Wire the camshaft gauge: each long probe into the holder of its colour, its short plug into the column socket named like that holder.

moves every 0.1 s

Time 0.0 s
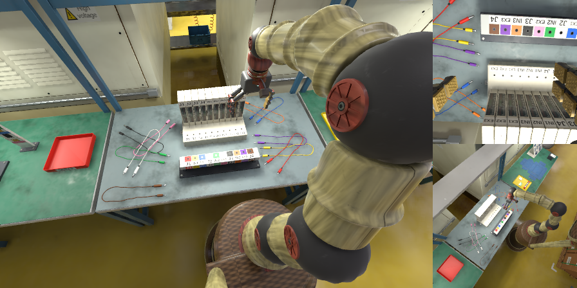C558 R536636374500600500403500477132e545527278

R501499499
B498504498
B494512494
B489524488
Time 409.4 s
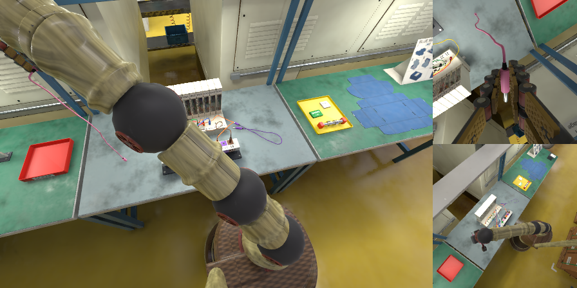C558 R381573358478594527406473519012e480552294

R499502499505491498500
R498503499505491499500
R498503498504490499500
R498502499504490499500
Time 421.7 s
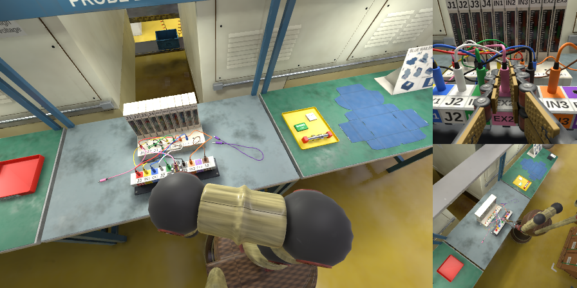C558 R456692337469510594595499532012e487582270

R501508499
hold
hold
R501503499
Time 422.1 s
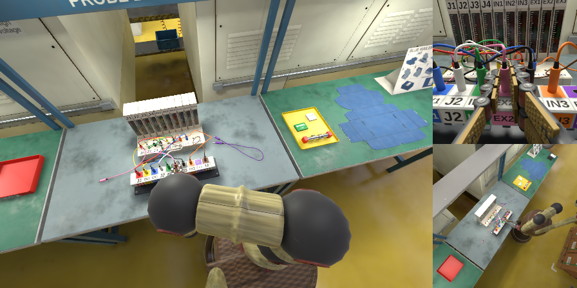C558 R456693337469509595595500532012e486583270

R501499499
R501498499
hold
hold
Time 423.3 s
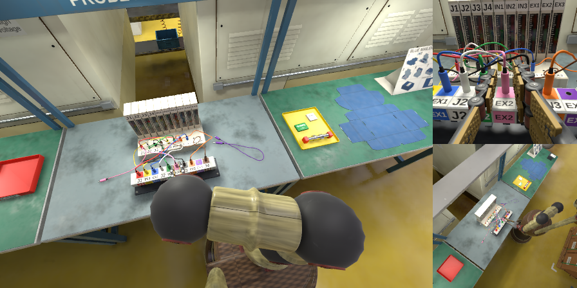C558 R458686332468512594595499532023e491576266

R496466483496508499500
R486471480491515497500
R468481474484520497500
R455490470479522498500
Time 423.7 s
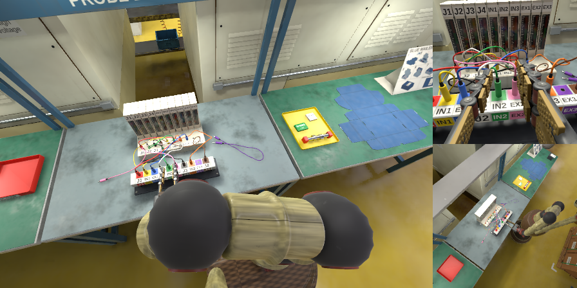C558 R450677323489528595599499512039e496562259

R445498472476523500500
R442504477475522502500
R440508484475521504500
R440510489474520505500
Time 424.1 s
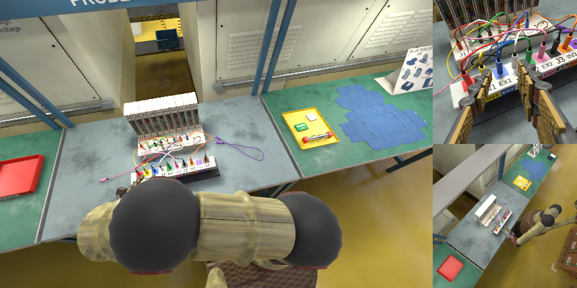C558 R430679315512554583599501485039e487558258

R439513494474519507500
R439514499475519508500
R440515505476519510500
R441516510476519511500
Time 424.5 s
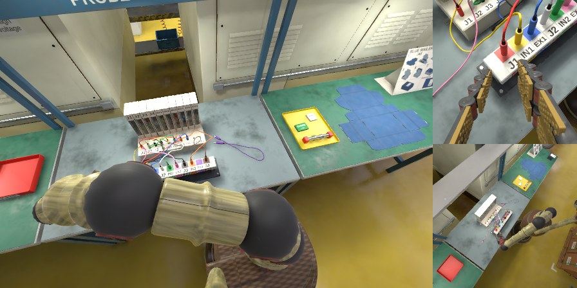C558 R403685314525583550589500455039e473565267

R442517515476519513500
R443518519477519514500
R445519523478520515500
R448521526479520516500
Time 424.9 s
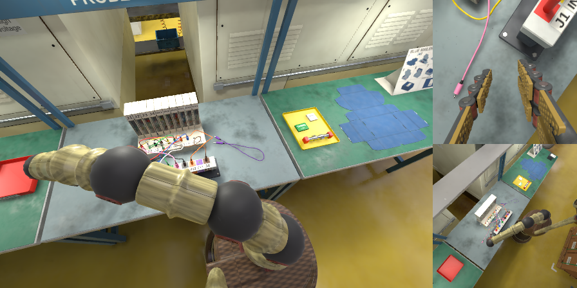C558 R380693321519597515574496433039e461579282

R451524529480521517500
R455526529482522518500
R463528526484521517500
R472529521487520516500
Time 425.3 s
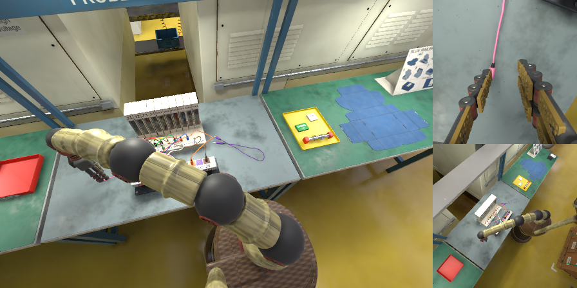C558 R363704331498599489553492415039e456596297

R483526513491516512500
R492520506495512509500
R498510501498507505500
hold
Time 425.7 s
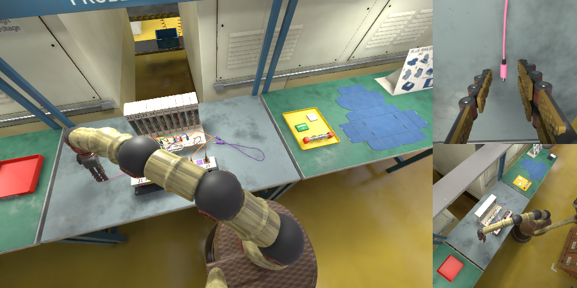C558 R359711334486598483541490409039e456602303

hold
hold
hold
hold
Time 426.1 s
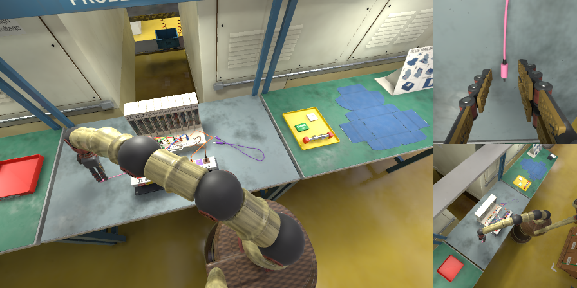C558 R359712334486598483540490409039e456602303

R502507499500504501482
R502515498500507501500
R502519496
R499516496500502500500
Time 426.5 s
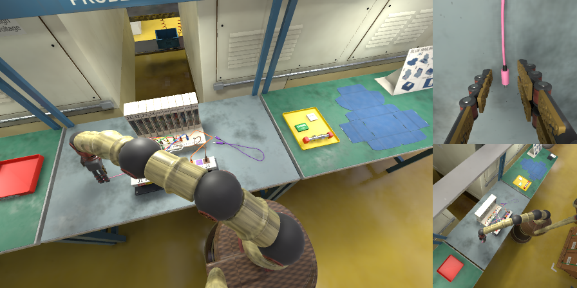C558 R359717333484597484535490407038e456604303

R499513497
R499511497
R500506498
R501502499
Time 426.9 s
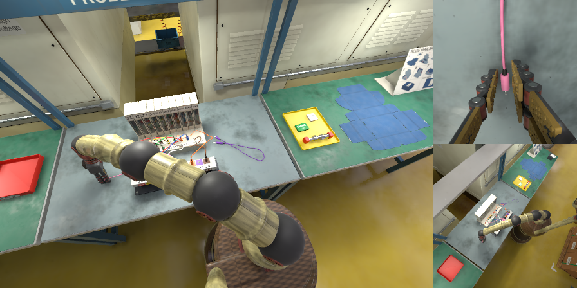C558 R358722332485598484534490407021e455608303

R502500499
R502500499
hold
R502500499500500500486
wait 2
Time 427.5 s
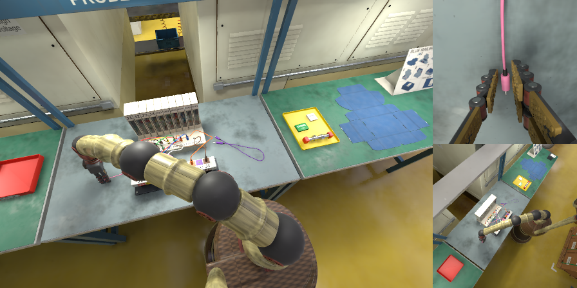C558 R358723333484597484534491407021e455608303

hold
hold
hold
hold
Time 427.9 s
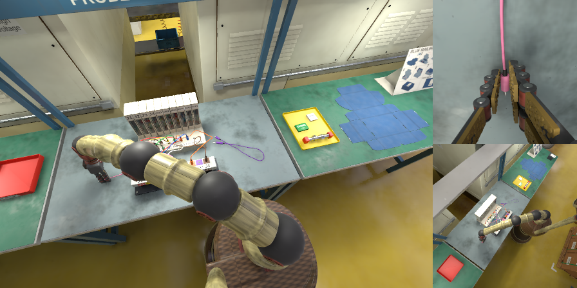C558 R358723333484597484534490407012e454608303

hold
hold
hold
R502496500
R502491500
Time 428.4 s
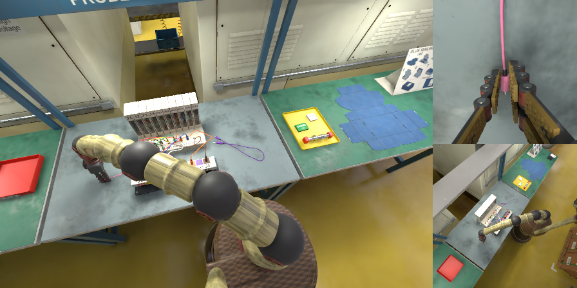C558 R358723333484597484534490407012e455608303

R501481500
R502472499501502500500
R504467500501509497500
R508465500501518492500
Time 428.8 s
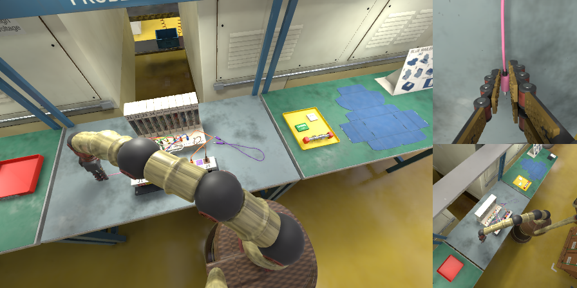C558 R358716333484598485532491406012e457601301

R513458503501525489500
R521451506500529486500
R530444508498531486500
R536442510496531485500
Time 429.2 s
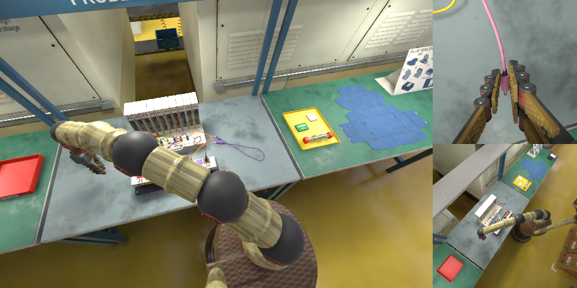C558 R366696335497599489491489401012e459591300

R540442511495529486500
R541444512493527487500
R542445512492525488500
R544446512491524489500
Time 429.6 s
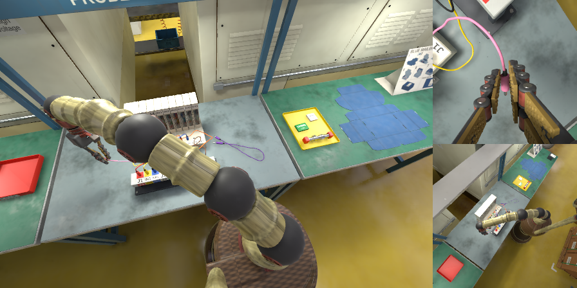C558 R381674340508598480452486413012e466579304

R545447513491524490500
R546447513490523492500
R547449513489522492500
R547450513488522493500
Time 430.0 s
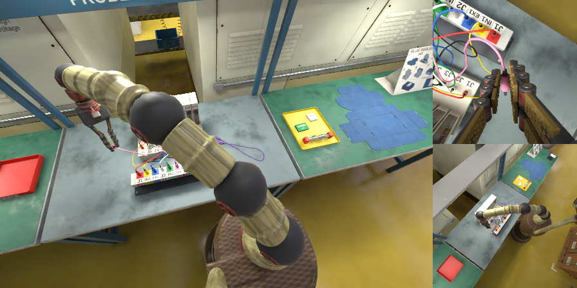C558 R399654345509593465426483435012e477569309

R548451514488522494500
R548451515488522495500
R549452516488521496500
R550454516487521497500
